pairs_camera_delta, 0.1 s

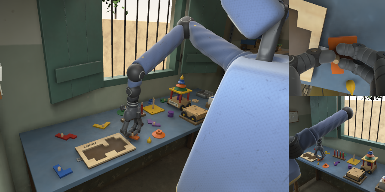R -74 216 1076, -7 93 36, 63 -24 74, 2, tips 0 -14 158, 15 8 159, -15 13 160. Camera 619, 5 -93 -36

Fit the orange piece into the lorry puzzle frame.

position x=-9 y=-7 z=-9 rotation rx=+0.5 ry=-6.3 rz=-3.0 grip=-2 thumb thumb_x=+0 thumb_y=+2 thumb_z=-2 index index_x=+0 index_y=+0 index_z=+0 middle middle_x=+0 middle_y=-3 middle_z=-2
